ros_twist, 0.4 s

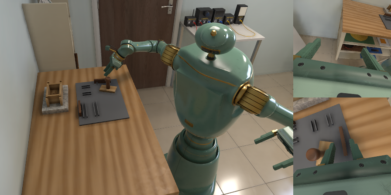R 321 -554 945, 53 -32 -79, -51 -86 0, 38. L 253 410 1063, 76 -44 -48, -51 -86 -2, 110. Base. Camera 978 507 1728, -55 -57 -62, -75 66 6

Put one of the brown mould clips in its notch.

right_twist: {linear: {x: 0.000, y: -0.001, z: -0.018}, angular: {x: 0.00, y: 0.00, z: 0.00}}
right_gripper: {position: 0.038}
left_twist: {linear: {x: 0.000, y: 0.000, z: 0.000}, angular: {x: 0.00, y: 0.00, z: 0.00}}
left_gripper: {position: 0.110}
cmd_vel: {linear: {x: 0.000, y: 0.000}, angular: {z: 0.000}}
